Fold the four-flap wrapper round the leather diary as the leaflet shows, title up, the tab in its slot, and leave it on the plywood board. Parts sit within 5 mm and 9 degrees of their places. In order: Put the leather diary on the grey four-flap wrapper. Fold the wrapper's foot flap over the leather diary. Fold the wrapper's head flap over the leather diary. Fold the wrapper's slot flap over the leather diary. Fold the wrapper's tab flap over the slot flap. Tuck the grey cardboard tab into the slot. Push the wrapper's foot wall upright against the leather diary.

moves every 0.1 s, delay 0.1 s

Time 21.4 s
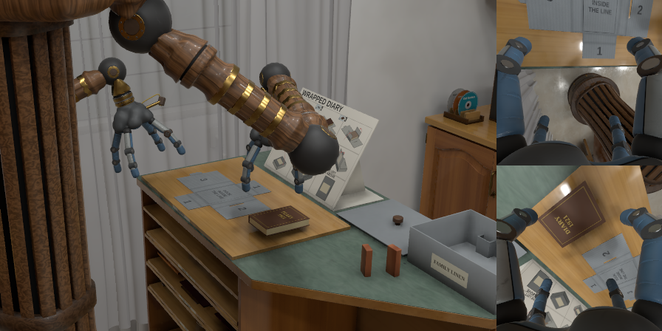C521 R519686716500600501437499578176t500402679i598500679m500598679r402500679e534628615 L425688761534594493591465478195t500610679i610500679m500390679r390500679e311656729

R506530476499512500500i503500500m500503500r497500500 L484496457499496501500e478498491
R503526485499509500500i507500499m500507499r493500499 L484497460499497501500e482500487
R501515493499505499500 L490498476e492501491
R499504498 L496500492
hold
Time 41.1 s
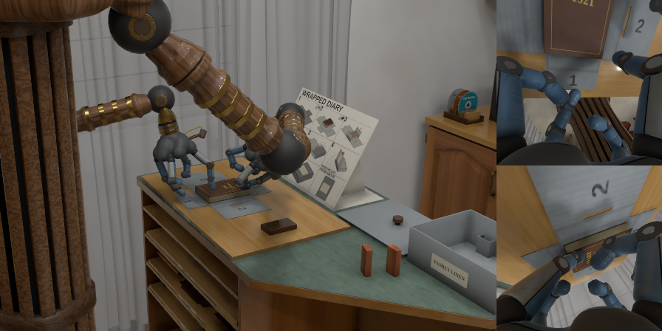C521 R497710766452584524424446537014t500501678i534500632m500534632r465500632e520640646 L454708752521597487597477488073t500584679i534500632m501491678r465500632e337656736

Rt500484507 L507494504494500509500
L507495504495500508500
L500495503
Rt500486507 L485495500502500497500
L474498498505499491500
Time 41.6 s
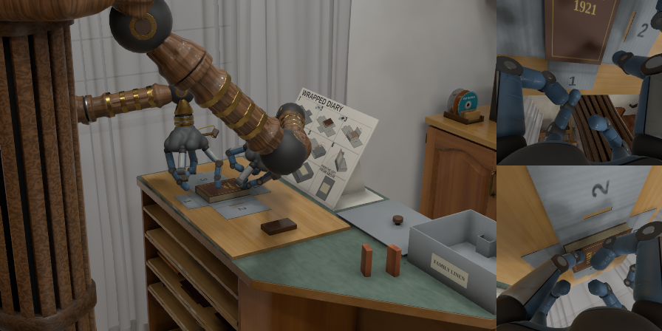C521 R497710766452584524424446537014t500501677i534500632m500534632r465500632e520640646 L456706754508598480599489490074t500584679i534500632m500491678r465500632e349646747

Rt500486507 L474506499505498489500
Rt500485507 L479513501505496490500
Rt500485507 L484517504505495490500
Rt500486507 L489519507505495488500
Rt500487507 L494515507504495490500e478511475
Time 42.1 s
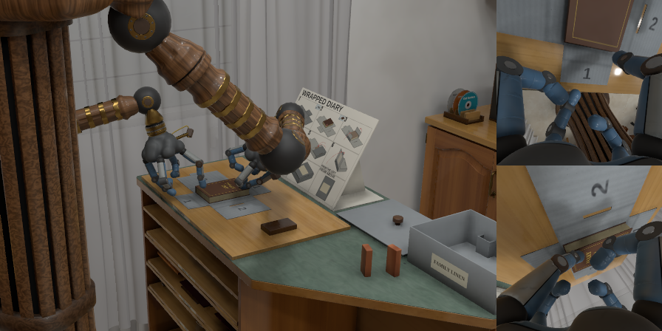C521 R497710766452584524424446537015t500500678i534500632m500534632r465500632e520640646 L446711755530595491595470494074t500584679i534500632m500491679r465500632e328657731

L497507503
Rt500485507 L499502501500500499500
Rt500483507 L500500500
hold
Rt500484507 L502497491501502500500
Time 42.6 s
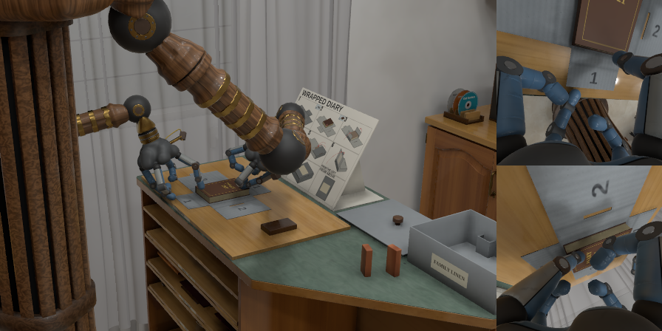C521 R497710766452584524424446537014t500501678i534500632m500534632r465500632e520640646 L445714757537593494593463496074t500584679i534500632m500491679r465500632e322660725

Rt500485507 L507495476504507500500
Rt500487507 L510496472504509501500
L507502485502505501500
Rt500486507 L502506497
Rt500484507 L501504501
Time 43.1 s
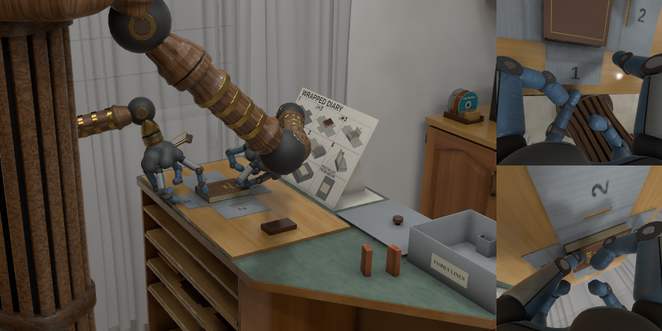C521 R497710766452584524424446537013t500502678i534500632m500534632r465500632e520640646 L449714748535593495592464486074t500584679i534500632m500491679r465500632e324660725

L501502501
Rt500483507 L501500501
Rt500484507 L502499502
L504500502
Rt500486507 L504499502
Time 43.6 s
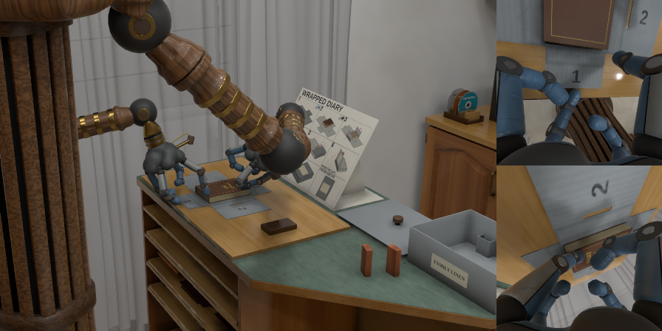C521 R497710766452584524424446537014t500500678i534500632m500534632r465500632e520640646 L450715749535593494592464486074t500584679i534500632m500491678r465500632e325660726

Rt500487507
L499498500
Rt500485507 L499497499
Rt500483507 L500496500m502500500
L501495500
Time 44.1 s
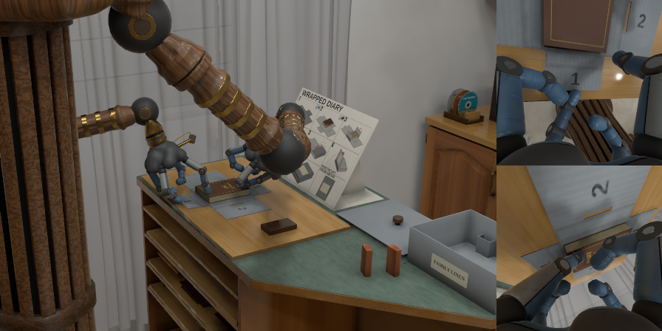C521 R497710766452584524424446537013t500501678i534500632m500534632r465500632e520640646 L451714749535593494592464486075t500584679i534500632m500490679r465500632e326660727

Rt500484507 L501493501500500501500m502501500
Rt500486507 L503491502498500503500m503502500e513496510
Rt500487507 L506490504496500507500m504503499e521490521
L508490505494500510500m504504497e528479538
Rt500486507 L510490506494500512500m505506496e532471544
